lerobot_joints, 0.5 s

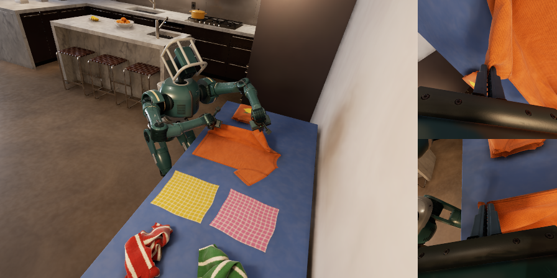R joints 93 26 -93 115 -52 42 -45, 282 104 926, -38 73 -57, 89 46 0, 3. L joints 117 10 -124 56 -76 115 4, 541 230 984, -20 59 -78, -51 -74 -43, 4. Torso joints 265. Base. Camera 1235 -882 1761, -58 58 -57, 65 75 10
{"right_j1.pos": 93.3, "right_j2.pos": 25.9, "right_j3.pos": -92.5, "right_j4.pos": 115.2, "right_j5.pos": -51.8, "right_j6.pos": 41.9, "right_j7.pos": -45.4, "right_grip.pos": 3, "left_j1.pos": 116.7, "left_j2.pos": 10.3, "left_j3.pos": -124.1, "left_j4.pos": 56.3, "left_j5.pos": -75.8, "left_j6.pos": 114.5, "left_j7.pos": 4.4, "left_grip.pos": 4, "t1.pos": 264.9, "forward.pos": 0.0, "left.pos": 0.0, "turn_left.pos": 0.0}

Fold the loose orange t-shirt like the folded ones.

{"right_j1.pos": 89.6, "right_j2.pos": 30.0, "right_j3.pos": -90.6, "right_j4.pos": 115.8, "right_j5.pos": -49.8, "right_j6.pos": 43.3, "right_j7.pos": -49.9, "right_grip.pos": 2, "left_j1.pos": 114.7, "left_j2.pos": 5.3, "left_j3.pos": -124.2, "left_j4.pos": 51.7, "left_j5.pos": -77.0, "left_j6.pos": 113.9, "left_j7.pos": 6.1, "left_grip.pos": 0, "t1.pos": 264.9, "forward.pos": -0.2, "left.pos": -0.1, "turn_left.pos": 0.0}
